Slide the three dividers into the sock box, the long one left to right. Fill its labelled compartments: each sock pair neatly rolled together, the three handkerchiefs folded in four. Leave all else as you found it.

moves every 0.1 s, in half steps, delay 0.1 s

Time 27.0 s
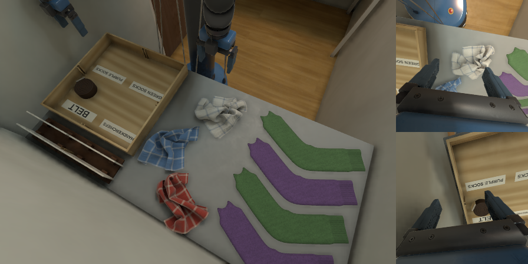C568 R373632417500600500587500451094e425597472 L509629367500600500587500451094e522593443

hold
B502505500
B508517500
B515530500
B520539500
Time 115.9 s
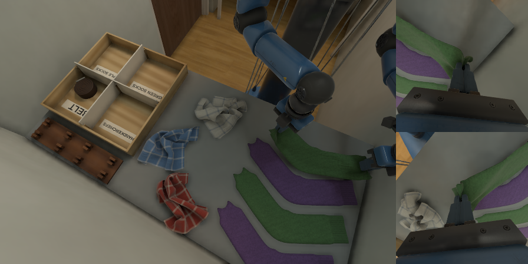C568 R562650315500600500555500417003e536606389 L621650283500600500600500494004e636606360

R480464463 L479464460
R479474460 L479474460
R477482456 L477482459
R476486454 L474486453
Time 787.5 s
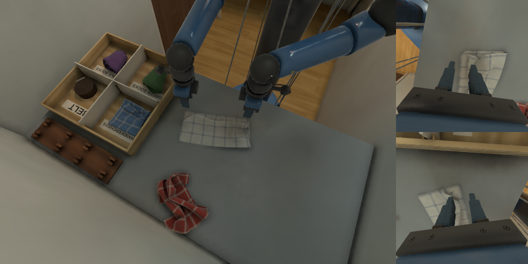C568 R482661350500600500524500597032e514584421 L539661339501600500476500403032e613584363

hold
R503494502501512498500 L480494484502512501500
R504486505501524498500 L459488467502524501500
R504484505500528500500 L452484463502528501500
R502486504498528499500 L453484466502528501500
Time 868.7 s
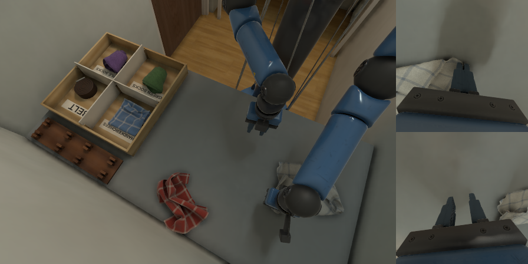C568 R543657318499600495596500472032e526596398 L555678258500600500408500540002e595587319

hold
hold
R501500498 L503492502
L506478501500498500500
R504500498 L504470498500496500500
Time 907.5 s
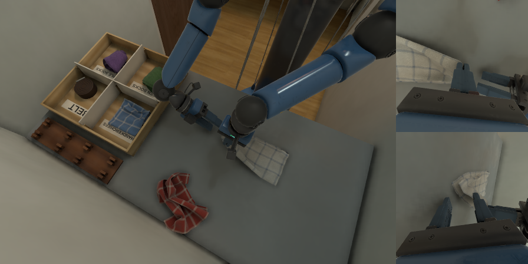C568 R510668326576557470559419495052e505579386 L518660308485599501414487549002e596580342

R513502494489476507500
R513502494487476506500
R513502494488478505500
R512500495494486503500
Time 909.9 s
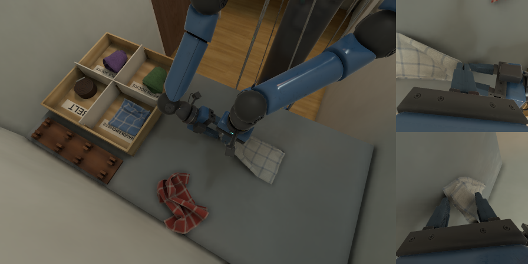C568 R515669321579559480562423517055e502576377 L516656309484599500414486549002e596580342

hold
hold
hold
R500502493500498500500
R496502486500496500500
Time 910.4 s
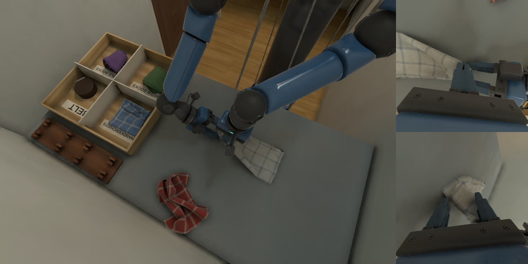C568 R515669321579559481562423517055e500574374 L516655309484599500414486550002e596580342

R497500485500494500500
R502500489502494501500e471466451
R507498492e495488481
R514500496e516510509
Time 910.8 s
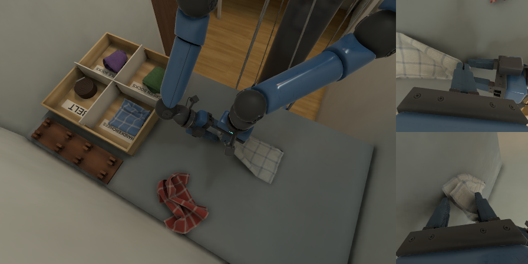C568 R515669318579559484561423519055e495569365 L516656309484599500414486549002e596580342

R520500498e524518518
R522500499e526520522
R517498498e524518523
R513498501
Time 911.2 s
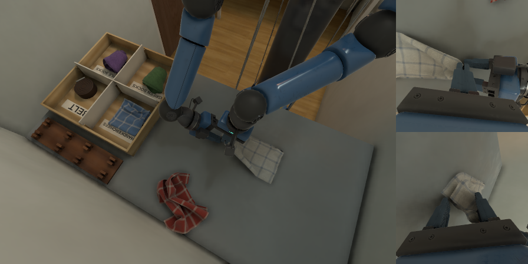C568 R519669318579559484561423519055e501573370 L516655309484599500414486550002e596580342

R510500503
R507500508500500500497
R506500510
R505500512
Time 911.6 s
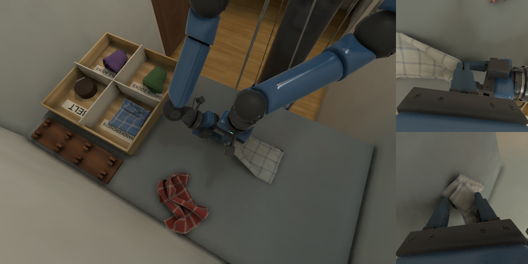C568 R521669319579559484561423519055e504575374 L516656309484599500414486550002e596580342

R504500514
R501500514
R501500510
hold
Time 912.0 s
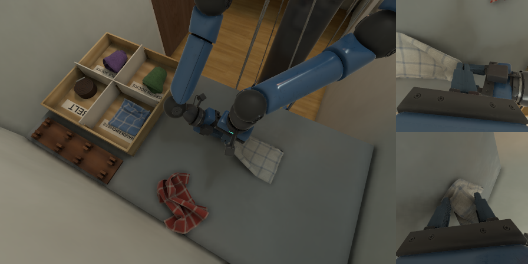C568 R521669321579559484561423519052e506577378 L516656309484599500414486550002e596580342

hold
R500500500
hold
R499500502
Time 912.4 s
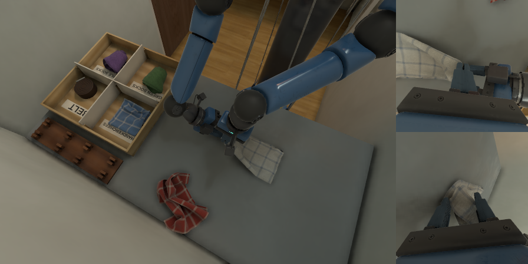C568 R522669322579559484561423519052e506577378 L516656309484599500414486550002e596580342

R489498512497500501500
R480498523495500501503 L500498500502500501500
R478496526495500501500
R479496525495500501500
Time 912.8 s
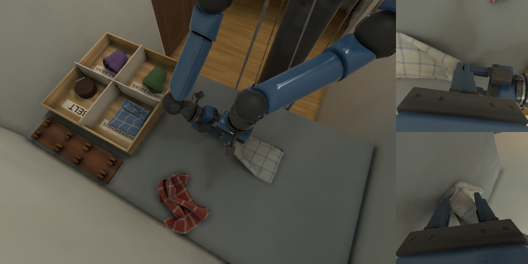C568 R518669325579559483562424521052e506579382 L516655309484599501414485549002e596580342

R480496523496500502500 L500500500501500498500
R481496521496500502503 L500498500
R480496518490496506500 L501496503500496500500
R481496517484490507503 L502496504500494500500
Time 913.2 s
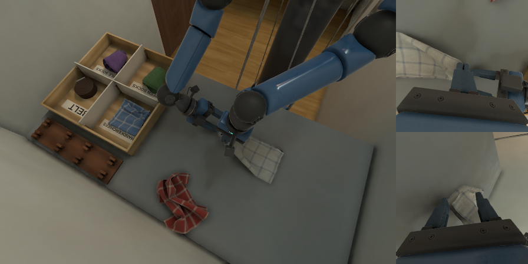C568 R514668330577560480563426524058e508580388 L516655309485599501414486549002e596580342

R484494516483488509500 L504494505500494500500
R486494513482490511500 L503490506500492500500
R489496512486492508500 L503490506497488501500
R490498510491494504500 L503490506496484502500
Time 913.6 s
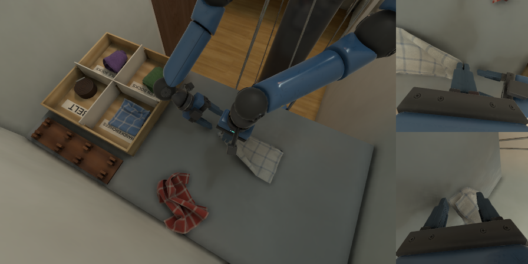C568 R510667333575563478566435538061e510581392 L517654310485599500411486544002e598581343

R491498508494496503500 L502488508496484502500
R492498507494496503503 L504486509497484501500
R493498508494496503500 L504484509497482501500
R494498506492496502504 L506484510495482501500
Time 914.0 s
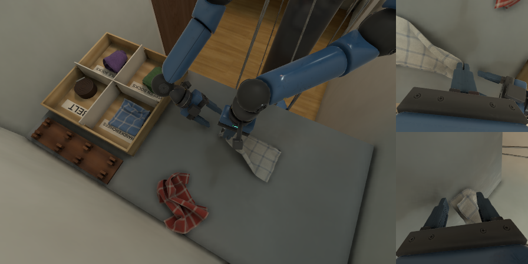C568 R508666335574563477566439544061e511582393 L518651312484599495406486532002e601582346

R495498504492496502500 L507484511495482501500
R496500502494496503500 L506484510496484502500
R499500502 L501488505497490501500
L501496503
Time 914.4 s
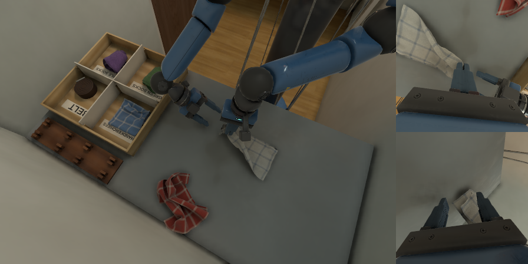C568 R507666336573564476566443549065e511582394 L519647314483598490403485521002e603582347

hold
hold
hold
hold
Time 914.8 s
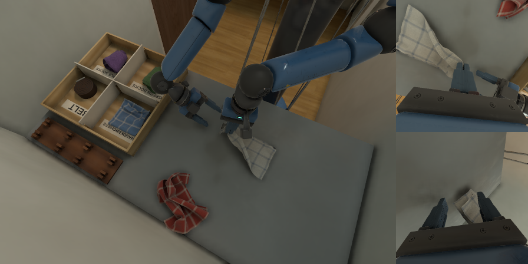C568 R507666336573564476566443549065e511582394 L519647314484598489403486520002e603582347

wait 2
R500498500 L500498500
Re509514508 Le502512501
Re515526513 Le502524501
Re518534517 Le502530501
Re516536516 Le500532500
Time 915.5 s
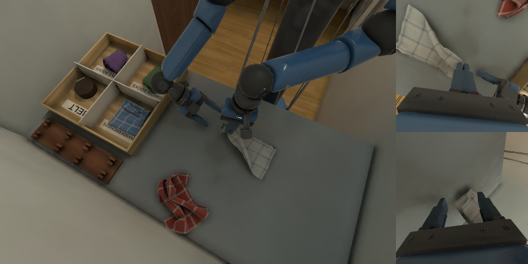C568 R507666336573564476566443549065e514587396 L519647314483598489403486521002e604587348

Re516540516 Le500536500
Re517542514 Le498538499
Re515542513 Le498538499
Re512538511 Le497536498
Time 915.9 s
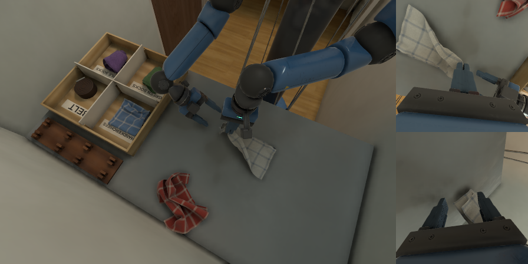C568 R507666336573564476566443549065e517596400 L519647314483598489403486520002e604595348

Re510536510 Le497534498
Re509530508 L500500500e497528498
Re506524506 Le497522498
R500502500
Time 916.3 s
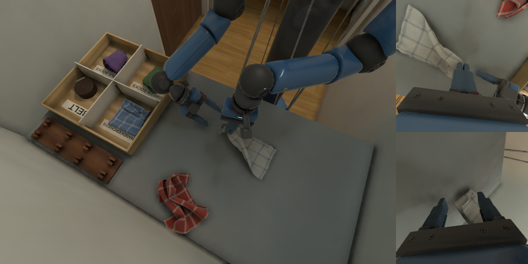C568 R507666336573564476566443549065e519602402 L519647314483598489403486520002e603601347

hold
hold
R500500500
hold
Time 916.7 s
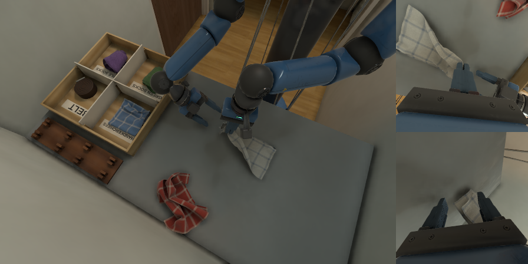C568 R507666336573564476566443549065e519603401 L519647314484598489403486520002e603601347

hold
R492498498493488500500 L500500500500498500500
R481498496487478502500
R475498495486474501500 L499500502497498501500
R478498494486474501500 L498500503497496501500
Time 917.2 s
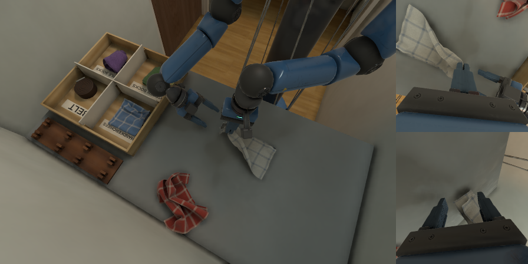C568 R504666335576563481559447561065e514602397 L519647314484598488403486519002e603601347

R481496493486474501500 L499498506497496501500
R483498493486474501500 L498498508
R484498491486474501500 L499498506497498501500
R485498489487474502500 L499498506497498501500
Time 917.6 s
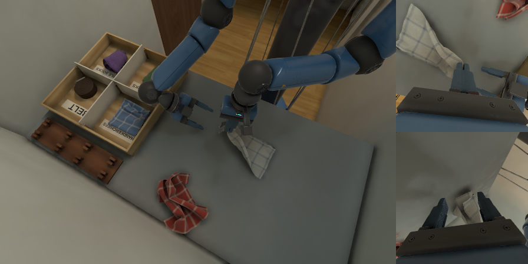C568 R500666333578561490545455577065e507600390 L518647316483598486403486517002e603602348

R489498487487476502500 L498498508497496501500
R492498486487478499500 L495498509496494502500
R491498488488480497500 L495496509495494501500
R491496488489480498500 L494496510495494501500
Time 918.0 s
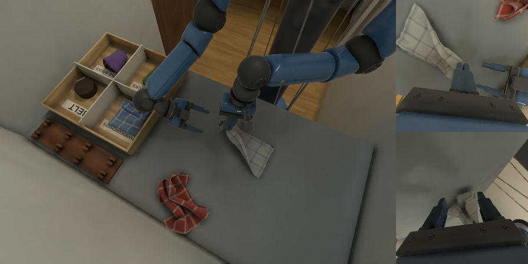C568 R498665330580560498530463588065e502597384 L517646317483597482402485514002e604602349

R492498486489480498500 L492496514495494501500
R492498486489480498500 L494496515495494501500
R490498485489480498500e479488469 L494496515495494501500
R492498486489480498500 L492494514495492501500
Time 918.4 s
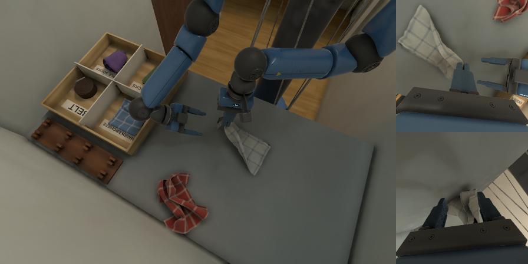C568 R496665327581559505515471594065e497594377 L516646321483596477402485510002e603602350

R493498484488480497500 L490494517496492502500
R493498484488480497500 L490494517496494502500
R495498493493488500500 L495498513
hold
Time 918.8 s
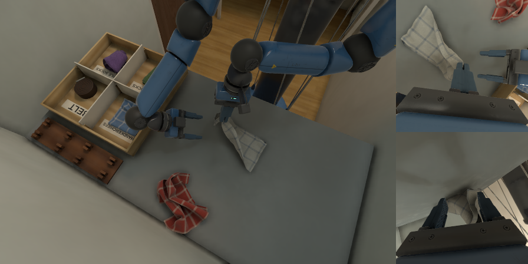C568 R494665324580559511502478598065e493590370 L514645324483595474402484507002e602602350

R502500501
hold
hold
hold
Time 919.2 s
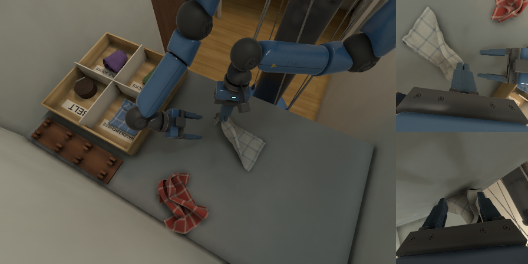C568 R495665324580559511503478598065e493590370 L514645324483595474402484507002e602602350

hold
L500498500
hold
hold
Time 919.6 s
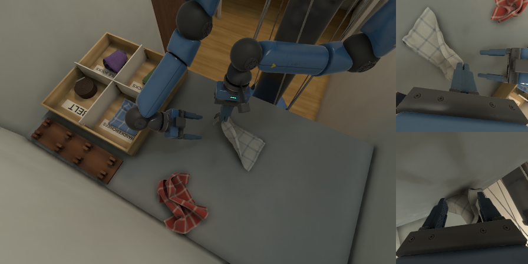C568 R494665324580559511503478598065e493590370 L514644324483595474402484507002e602602350

hold
hold
hold
R498502499500496500500 L502500501498514496500
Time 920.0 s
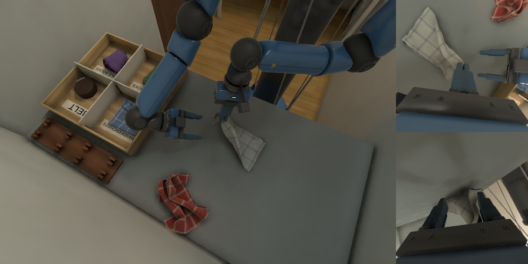C568 R494665324580559511503478598065e493590370 L514644324483595474402484507002e602602350

R497502501497494501500 L503502502497526494500
R497502501497494501500 L502502504499530495500
R498504503499494502500 L502500504498532496500
R496502502499494502500 L504500505498532496500
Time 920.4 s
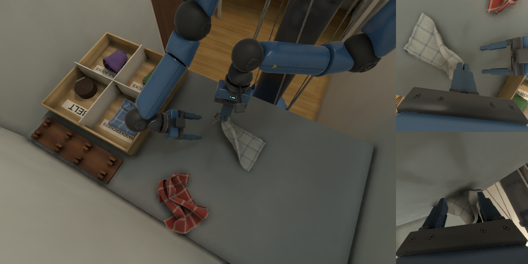C568 R494665325579559514498479598065e492589368 L515645325481595476405488529002e604602350

R498502503497494501500 L504500505499532495500
R499502502497494501500 L502500504497532494500
R497502501499494502500 L502500504497530494500
R497502501499494502500 L502502504498530496500
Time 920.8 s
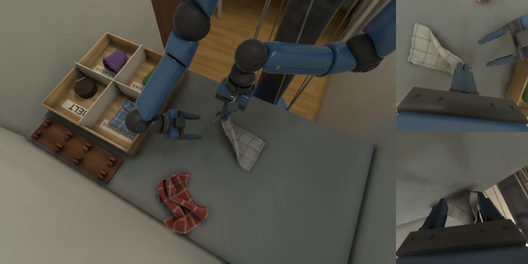C568 R493666325578560517494481598065e491588367 L515645325480596479414493551002e605603350

R496502502497494501500 L502502504497528498500
R498502503496492502500 L504500505497526498500
R499502502496492502500 L504500505496526500500
R501502503496492502500 L502500504496528500500
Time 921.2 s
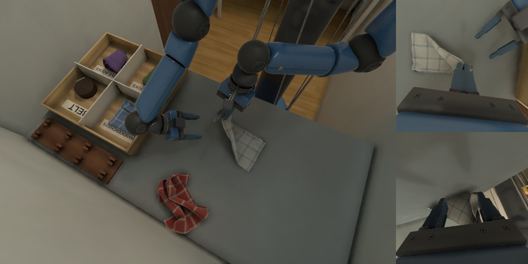C568 R493666325576562520489483598065e491587366 L516645326477595481427496568002e607603351

R498502503496492502500 L501500505497528498500
R498502503497492501500 L501502505497526498500
R499502502497492501500 L501502505496526500500
R499502502496492502500 L501500505497528501500
